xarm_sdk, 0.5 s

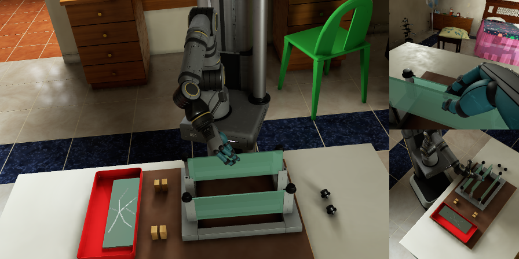R 507 219 176, -15 60 -79, 96 28 2, 1, tips 12 32 105, 20 45 106, 5 46 105. Base. Camera 1309 467 937, -72 -32 -61, -34 94 -9
arm.set_servo_cartesian([506.7, 219.2, 175.6, 178.4, -38.0, 107.1])
arm.set_gripper_position(5)
arm.move_thumb(12.0, 32.5, 104.6)
arm.move_index(19.7, 45.0, 105.5)
arm.move_middle(5.0, 46.2, 105.1)
base.move(0.0, 0.0, 0.0)

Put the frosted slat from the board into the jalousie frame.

arm.set_servo_cartesian([506.7, 218.8, 129.3, 177.7, -37.7, 107.5])
arm.set_gripper_position(0)
arm.move_thumb(14.6, 44.6, 100.5)
arm.move_index(18.5, 39.4, 103.0)
arm.move_middle(4.7, 41.5, 103.2)
base.move(0.1, 0.0, 0.0)
